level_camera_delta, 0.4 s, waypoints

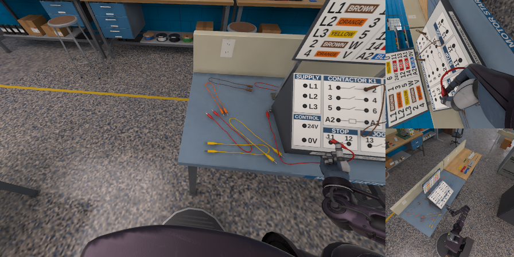R 466 409 220, 5 -47 88, 65 69 33, 2, tips 11 28 105, 13 48 106, 6 38 53, -9 36 47, -18 35 43. Base. Head 6 55. Camera 581, 0 82 58, 100 0 0

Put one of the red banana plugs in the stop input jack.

R530504501488497466498t504521491i504478490m500500500r500500500l500500501 B500500500
